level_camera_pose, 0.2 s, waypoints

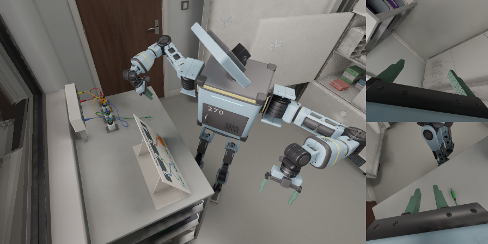R -177 908 1091, 56 82 6, 9 0 -100, 32. L 437 832 373, -18 91 -38, 91 1 -42, 110. Base. Camera 1031, 3 73 69, 100 -5 0
R456727523556582506509500400032 L609708343482591462591501458110 B500500500

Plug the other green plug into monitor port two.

R453734517556583505510500400032
